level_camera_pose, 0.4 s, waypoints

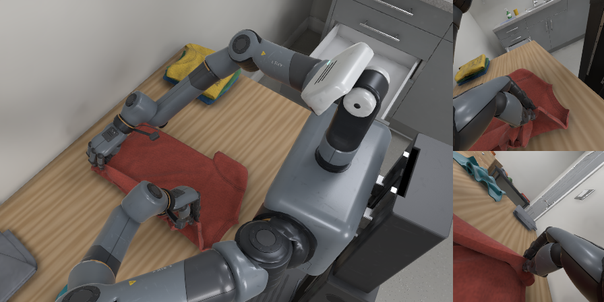R -334 1031 620, -35 93 -13, -63 -33 -70, 0, tips 14 39 124, 24 52 125, 6 52 127, -13 47 121. L -49 994 434, 17 97 -19, -51 -8 -85, 0, tips 16 -38 124, 24 -52 125, 6 -49 124, -13 -47 121. Base. Camera 1864, 4 83 55, 100 -4 0
R417758405465593487437467430000t500500500i500500500m500500500r500500500 L488748358517597481449492415000t500500500i500500500m500500500r500500500 B500500500

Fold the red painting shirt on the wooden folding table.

R416757404465593487437467430000t509544475i498475487m500483490r500501499 L482746351517597481448492415000t507458476i498526486m500513493r499499500
